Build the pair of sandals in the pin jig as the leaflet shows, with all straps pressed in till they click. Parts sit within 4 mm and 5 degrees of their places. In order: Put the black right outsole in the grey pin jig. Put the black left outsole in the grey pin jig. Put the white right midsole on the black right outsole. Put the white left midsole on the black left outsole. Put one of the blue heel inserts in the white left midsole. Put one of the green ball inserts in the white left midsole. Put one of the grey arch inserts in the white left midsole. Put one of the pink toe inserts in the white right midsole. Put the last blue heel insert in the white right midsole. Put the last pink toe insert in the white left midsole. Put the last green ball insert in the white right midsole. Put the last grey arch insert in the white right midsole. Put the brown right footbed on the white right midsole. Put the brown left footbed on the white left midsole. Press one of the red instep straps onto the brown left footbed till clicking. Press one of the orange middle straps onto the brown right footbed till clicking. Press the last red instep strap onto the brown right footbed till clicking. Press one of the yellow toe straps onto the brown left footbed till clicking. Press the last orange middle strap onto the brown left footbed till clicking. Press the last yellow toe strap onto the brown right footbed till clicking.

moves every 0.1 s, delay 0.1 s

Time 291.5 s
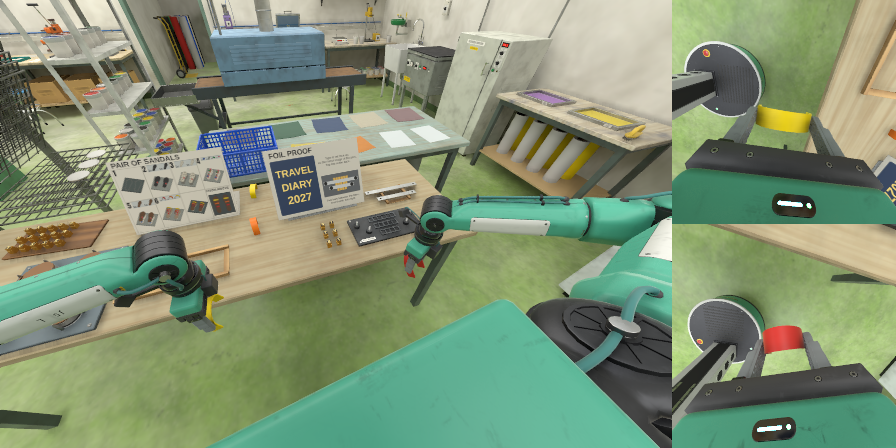C546 R559649350500600500573500568054e641565311 L424634308499600499469500595078e351573252 E477546

L499499499 B523545495
B525549494
R500499498 B528554494
B529557493
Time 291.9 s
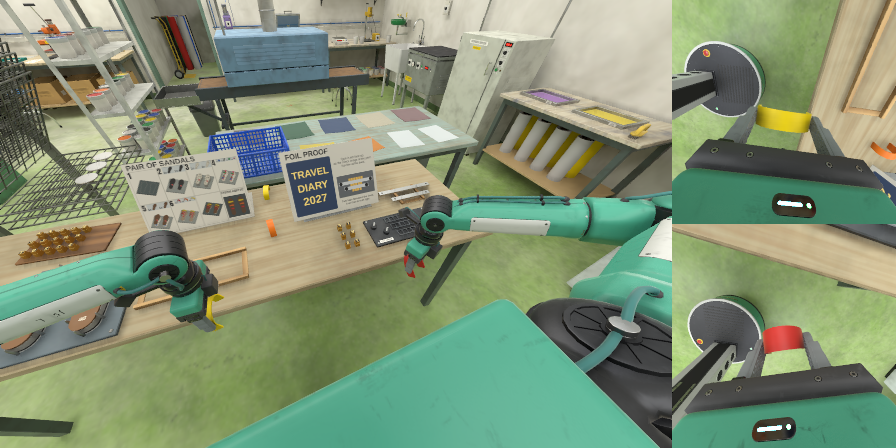C546 R559649350500600500573500568054e642565311 L424633308499600499469500595078e352573252 E477546

B531560493
B532562493
B532563493
B533565493
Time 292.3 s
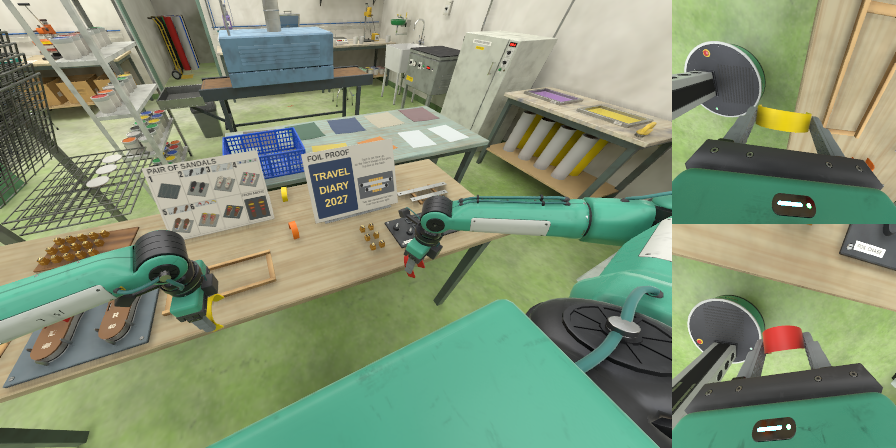C546 R560649350500600500573500568054e643565311 L424634308499600499469500595078e354573252 E477546

B534567492
B535567492
B535567492
B534566493
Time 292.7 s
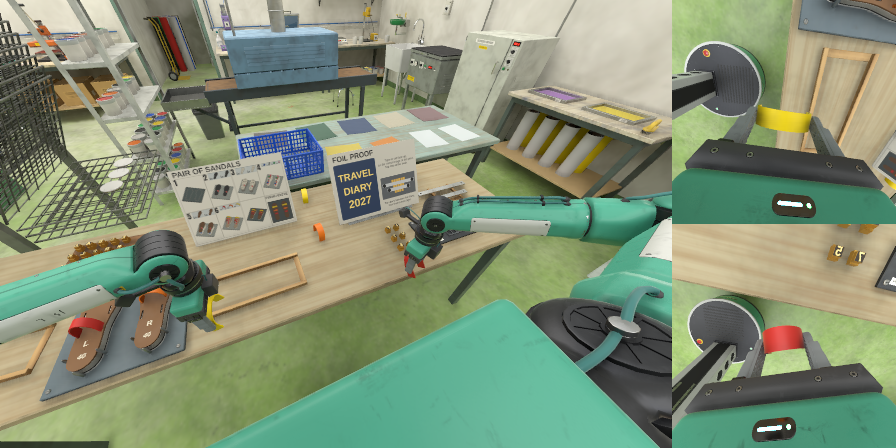C546 R560649350500600500573500568054e644565311 L424634308499600500469500595078e354573252 E477546

B534567493
B533564493
B533564493
B531561493
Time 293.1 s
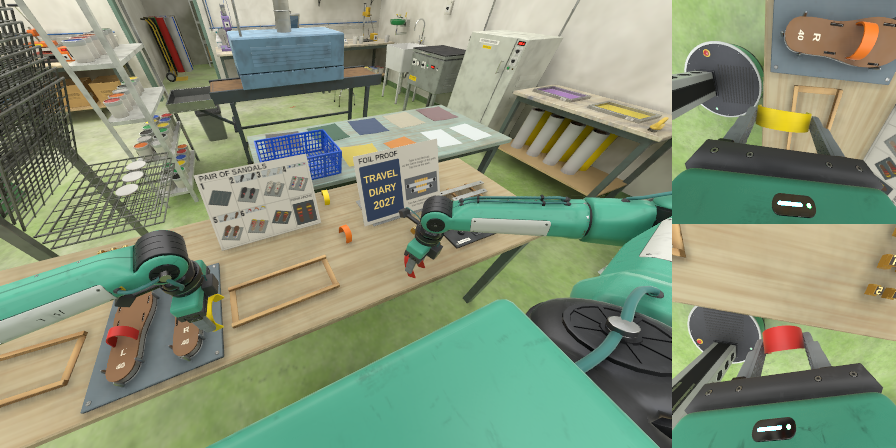C546 R560649350500600500573500568054e643565311 L424633308499600500469500595078e353573252 E477546

B530559493
B528555493
B527552494
B525548495
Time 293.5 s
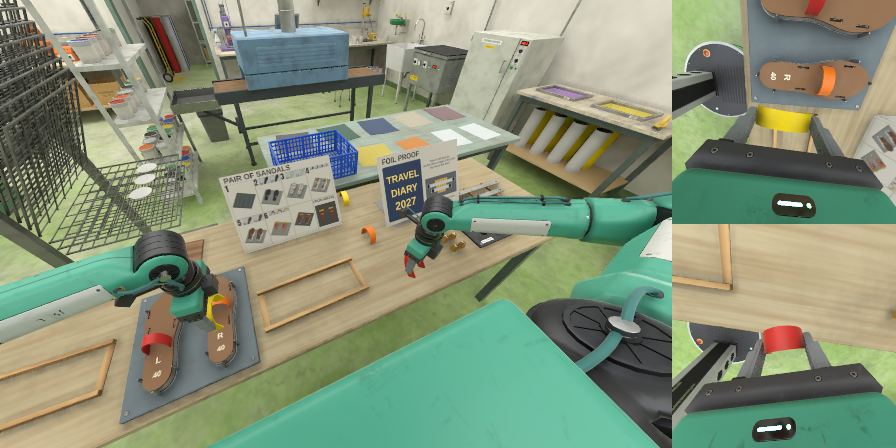C546 R560649350500600500573500568054e643565311 L425634308500600499469500595078e353573252 E477546

B523544495
B520539496
B517534496
B514529497
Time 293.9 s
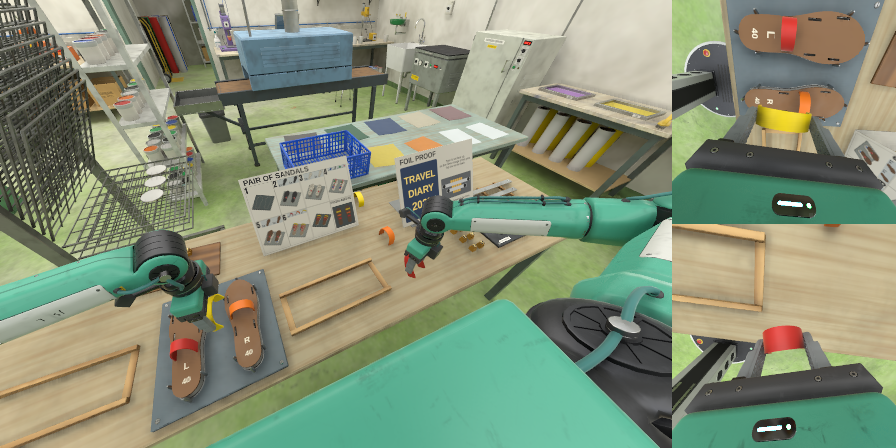C546 R560649350500600500573500568054e642565311 L425634308500600499469500595078e352573252 E477546

B512523497
B509518498
B507512498
B503507499
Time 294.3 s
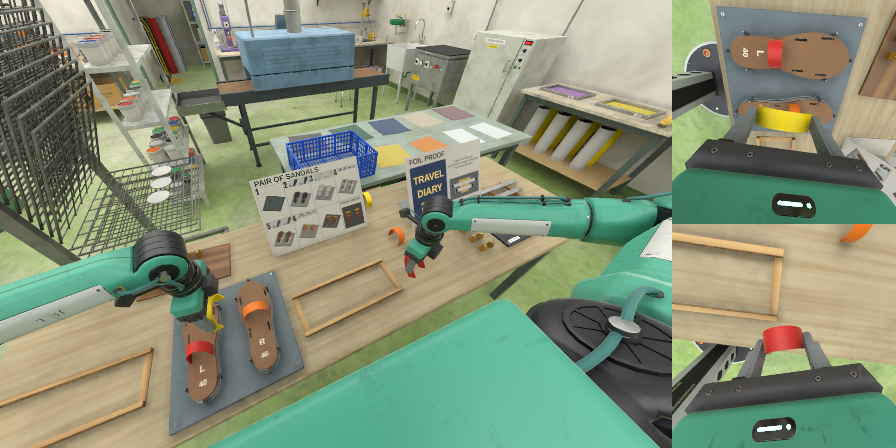C546 R560649350500600500573500568054e641565311 L425634308500600499469500595078e351573253 E477546

hold
hold
hold
hold
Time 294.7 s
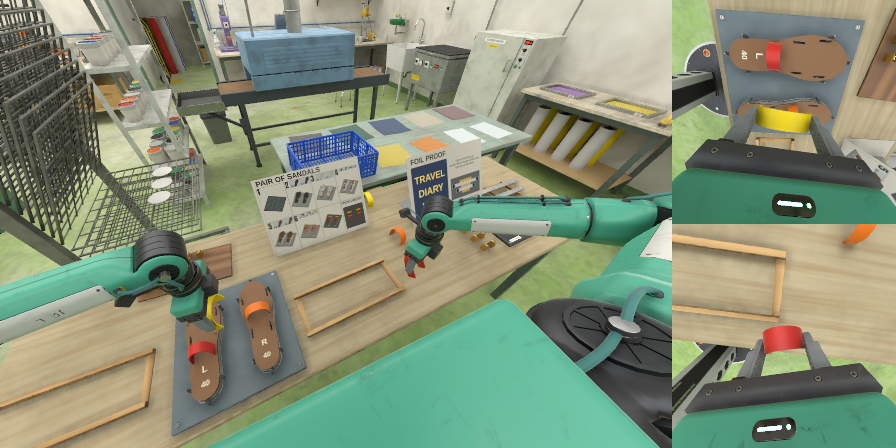C546 R560649350500600500573500568054e640565311 L424633308499600500469500595078e350573253 E477546

hold
hold
hold
hold
L499489499
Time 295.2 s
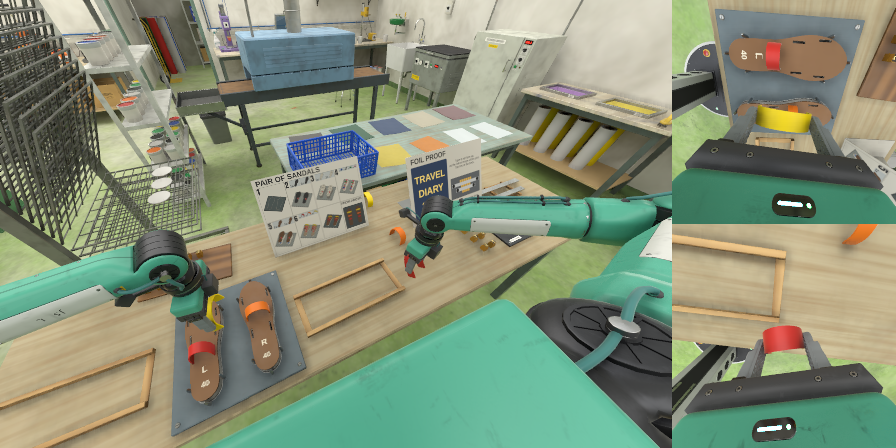C546 R560649350500600500573500568054e640565311 L424634308499600499469500595078e350573253 E477546

L498481499500502500500
L494481500500508502500
L490489502499515504500
L484502504499524506500
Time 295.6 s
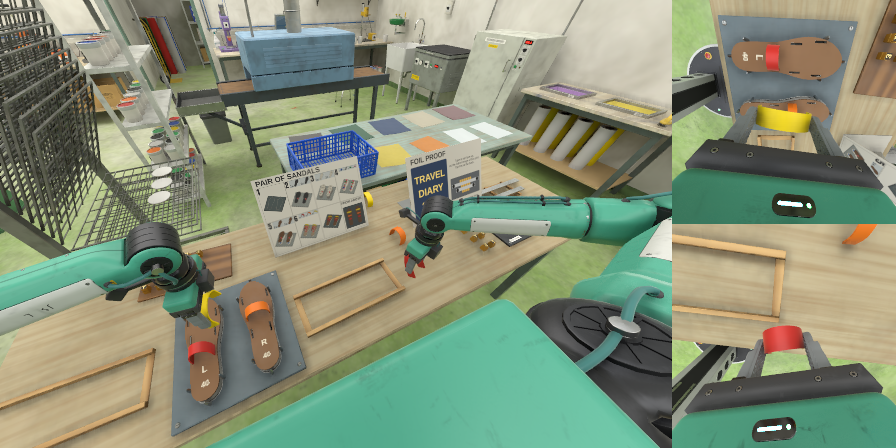C546 R560649350500600500573500568054e640565311 L423628308498600500474500597078e349570253 E477546

L479514506499530507500
L476521507501533507500
L476522507502534507500
L476523507503535508500
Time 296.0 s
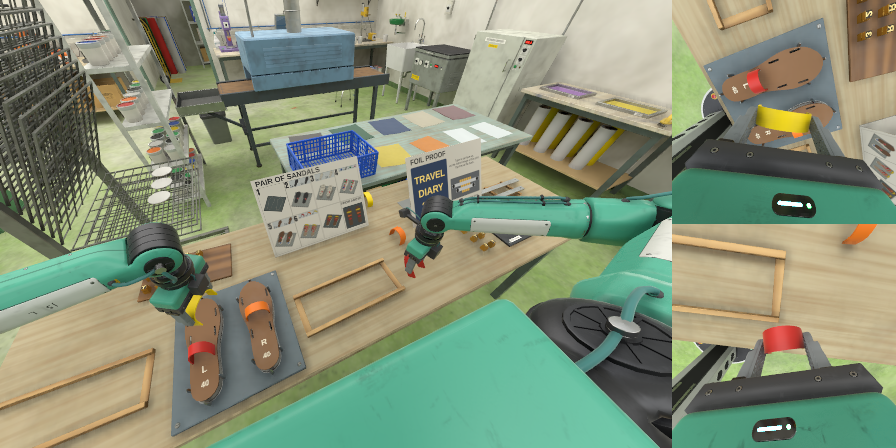C546 R560649350500600500573500568054e640565311 L415632311489599501514500599078e349570252 E477546

L477523508504535508500e496500490
L477522509505535507500e495498487
L478522510505535506500
L479524509506534505500
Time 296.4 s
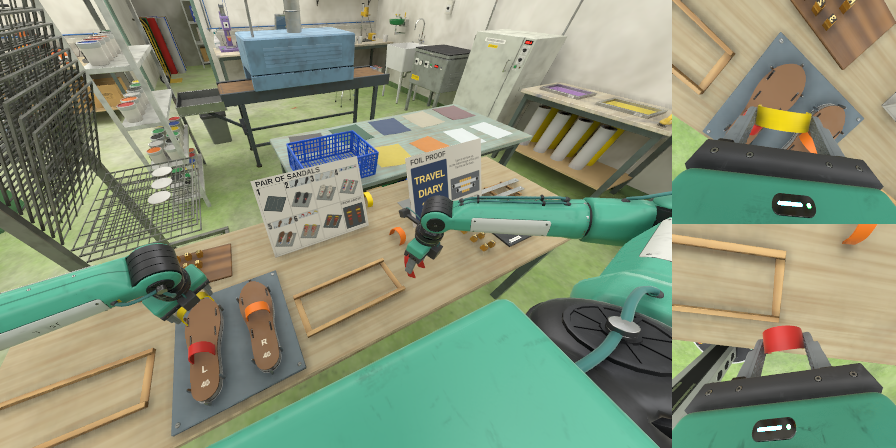C546 R560649350500600500573500568054e640565311 L406642315482597514560500580078e347570247 E477546

L482527508506531505500
L486530505505523503500
L492532503503514502500
L497526501502507501500
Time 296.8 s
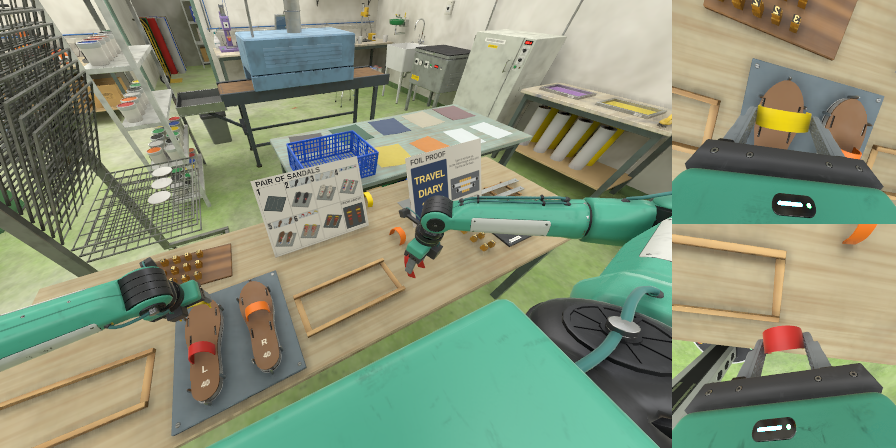C546 R560649350500600500573500568054e640565311 L398654319485595528588500547078e345572240 E477546

L500518500
L500509499
hold
hold
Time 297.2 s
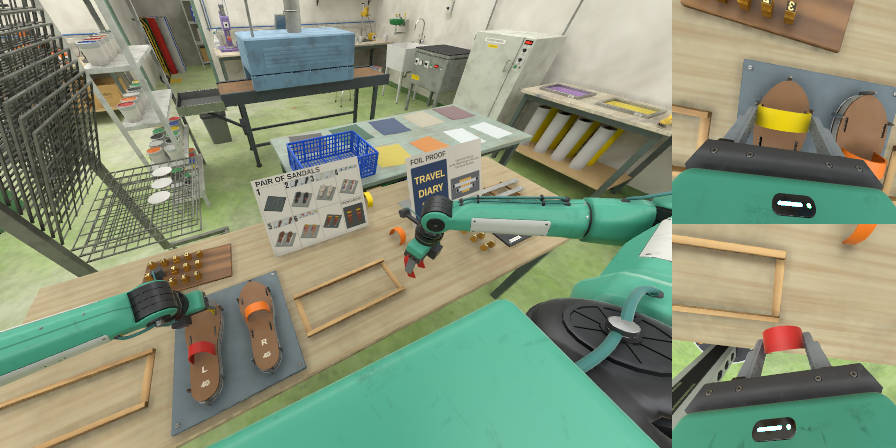C546 R560649350500600500573500568054e640565311 L397663319486594531591500541078e345576240 E477546

hold
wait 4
L501501498
L501503498
L501504499
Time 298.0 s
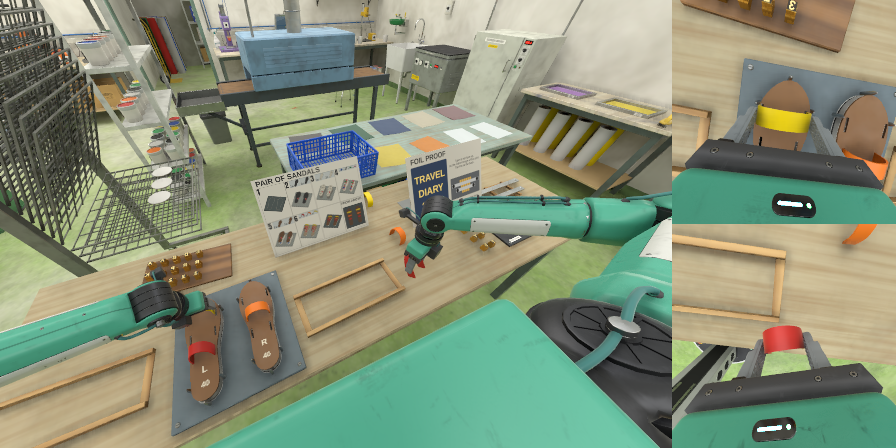C546 R560649350500600500573500568054e640565311 L397663319486594531591500541078e345576240 E477546

L500504499
L500505499
L500505499
L500505499
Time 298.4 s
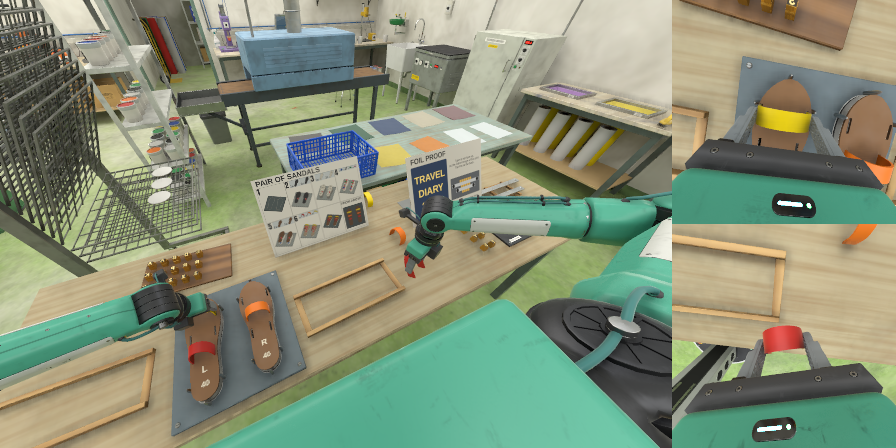C546 R560649350500600500573500568054e640565311 L397665319486594531591500541078e346577240 E477546

L500505499
L500505499
L500505499
L500505499
